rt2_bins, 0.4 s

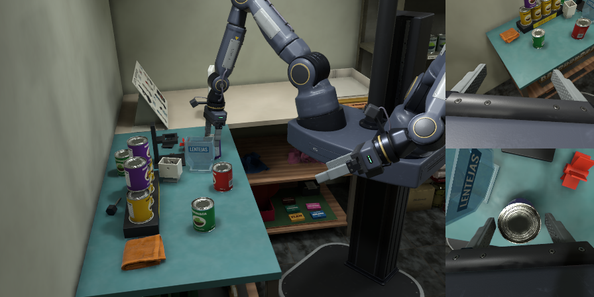R 232 -517 76, 16 -5 -99, -34 -94 0, 83. L 457 151 283, 44 -74 -51, -90 -37 -24, 110. Base. Camera 1189 619 766, -60 -67 -44, -73 68 -4

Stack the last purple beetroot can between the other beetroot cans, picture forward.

0 128 128 111 128 128 128 62 128 128 128 128 128 128 0 128 128 128
